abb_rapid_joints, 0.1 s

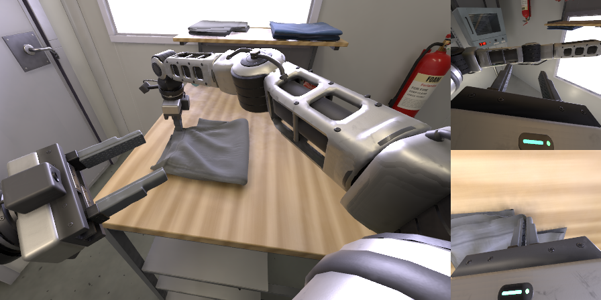R joints 94 14 -110 33 103 -77 -40, 650 -225 838, 13 -5 -99, 83 -53 14, 5. L joints 52 43 -62 132 -70 15 124, 314 -63 1029, 2 -99 10, 96 5 29, 56. Torso joints 309. Base. Head -34 40. Camera 110 -48 1191, 63 -43 -64, -56 -83 0
T_ROB_R: MoveAbsJ [93.5,14.5,-109.6,32.7,102.7,-76.6,-40.0], vmax, fine, tool0;
T_ROB_R: g_MoveTo 4.7;
T_ROB_L: MoveAbsJ [52.3,42.8,-62.2,131.6,-69.5,15.0,124.2], vmax, fine, tool0;
T_ROB_L: g_MoveTo 55.9;
Set_torso [308.6];
Set_base [0.0,0.0,0.0];
Set_head [-34.4,40.1];

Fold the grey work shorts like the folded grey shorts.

T_ROB_R: MoveAbsJ [93.8,15.1,-110.3,34.1,100.7,-73.8,-38.7], vmax, fine, tool0;
T_ROB_R: g_MoveTo 20.5;
